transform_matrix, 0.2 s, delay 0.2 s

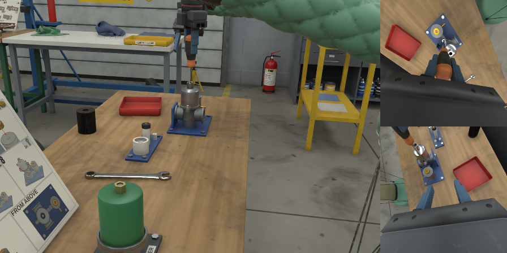R 836 -247 226, -1 66 -75, 100 1 0, 50. L 754 -72 258, 0 0 -100, -72 69 0, 29. Camera 399 1098 467, 27 -89 -36, -95 -30 2
right matrix: -0.005 1.000 -0.008 0.836 0.750 0.009 0.662 -0.247 0.662 -0.003 -0.750 0.226; gripper: 0.050
left matrix: -0.691 -0.723 0.001 0.754 -0.723 0.691 0.001 -0.072 -0.001 0.000 -1.000 0.258; gripper: 0.029

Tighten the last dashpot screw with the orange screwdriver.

right matrix: -0.005 1.000 -0.008 0.836 0.750 0.009 0.661 -0.247 0.661 -0.003 -0.750 0.226
left matrix: 0.136 -0.991 -0.002 0.748 -0.991 -0.136 0.003 -0.070 -0.003 0.002 -1.000 0.258; gripper: 0.000
